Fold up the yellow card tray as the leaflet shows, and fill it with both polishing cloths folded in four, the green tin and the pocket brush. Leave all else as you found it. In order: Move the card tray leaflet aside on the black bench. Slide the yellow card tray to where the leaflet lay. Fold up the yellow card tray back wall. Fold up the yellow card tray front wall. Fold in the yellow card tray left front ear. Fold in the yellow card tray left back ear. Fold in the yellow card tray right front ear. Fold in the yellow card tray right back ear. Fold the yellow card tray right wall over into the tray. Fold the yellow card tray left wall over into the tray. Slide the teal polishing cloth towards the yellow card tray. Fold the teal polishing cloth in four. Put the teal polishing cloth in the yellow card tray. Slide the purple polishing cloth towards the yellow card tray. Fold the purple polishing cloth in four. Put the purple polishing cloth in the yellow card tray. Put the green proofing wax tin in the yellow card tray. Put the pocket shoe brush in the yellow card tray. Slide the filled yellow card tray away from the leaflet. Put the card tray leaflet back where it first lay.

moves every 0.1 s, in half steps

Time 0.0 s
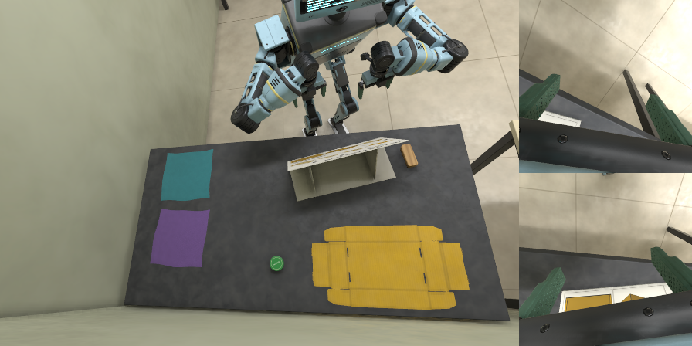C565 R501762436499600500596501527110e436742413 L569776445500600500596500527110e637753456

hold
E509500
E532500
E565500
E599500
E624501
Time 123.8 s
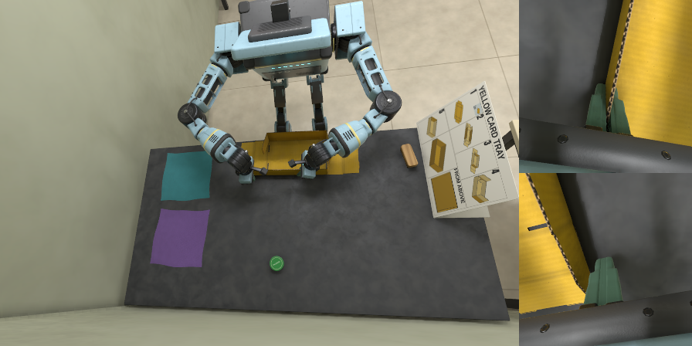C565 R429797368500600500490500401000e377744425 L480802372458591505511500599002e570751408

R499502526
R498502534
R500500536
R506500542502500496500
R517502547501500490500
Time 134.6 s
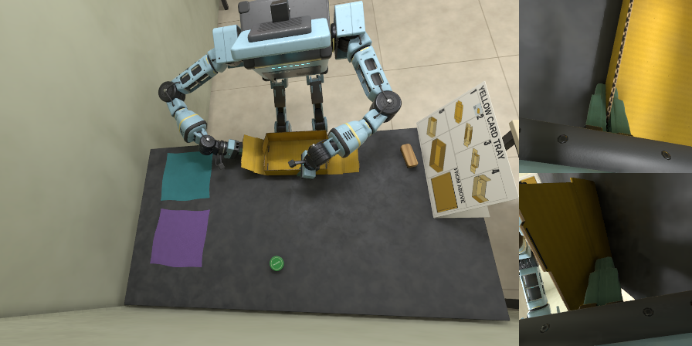C565 R433796399588547491453588505000e345754468 L480802372458591505511500599002e570751408

R524492497
R526494497
R526496497
R526496497
R526496497
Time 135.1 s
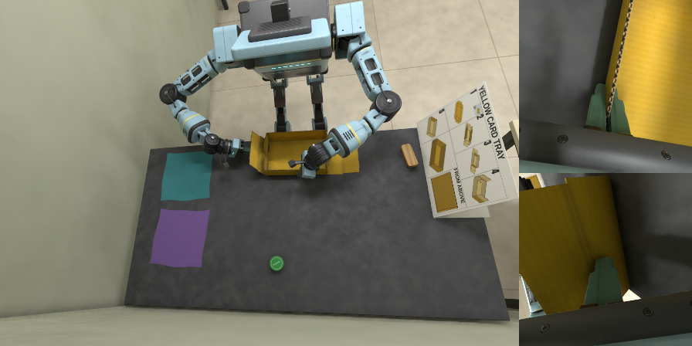C565 R439794398588547491453588505000e347755465 L480802372458591505511500599002e570751408

R522500497
R518502499
hold
hold
R502504498
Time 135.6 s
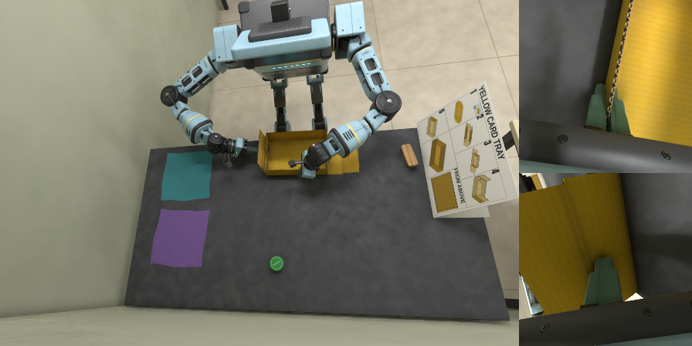C565 R442793398588547491453588505000e347755463 L480802372458591505511500599002e570751408

hold
hold
R504504498
R506502498500500500518
R506496498
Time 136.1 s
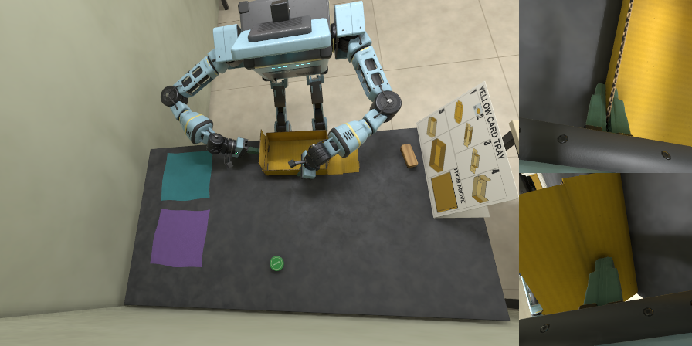C565 R443793397588547491453588505004e348755463 L480802372458591505511500599002e570751408

R504490498500500500534
R506480498
R512472497500500498526
R520472497500500500500 L498524498
R526476495500500502500
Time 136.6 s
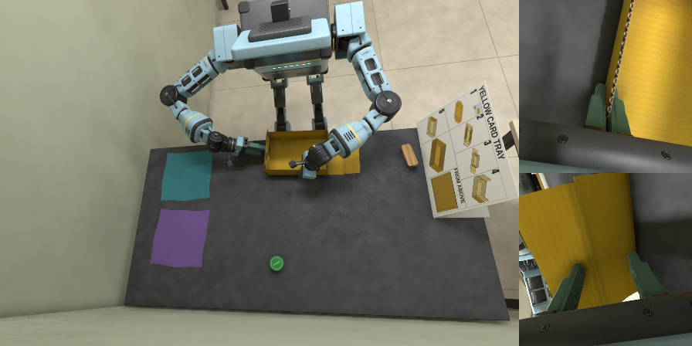C565 R444789398587548491452588505055e348754462 L481802371458591506512499599002e570751408

R524488495500500508500
R524496497503498516500
R522500497503498526500e512472463
R518504497504500532500e516466459
R514508497504500536500
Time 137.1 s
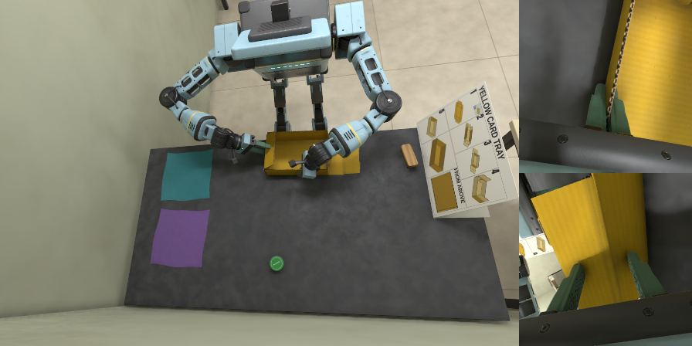C565 R449788397577563492437578506056e350749455 L481802372458591505511500599002e570751408

R510510497504500538500
R508512498504500540500
R508514498504500538496
R506516498504500538500
R500520498506500540496
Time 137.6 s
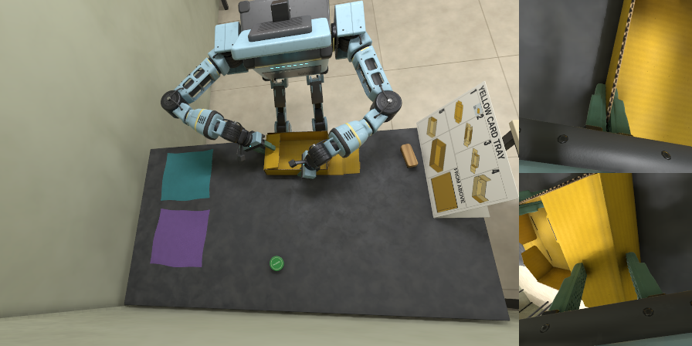C565 R451790397552586494415552508052e358742442 L481802372458591505511500599002e570751408

R498520498506500538500
R496518498504500532500e538474460
R496512498501500520500
hold
hold
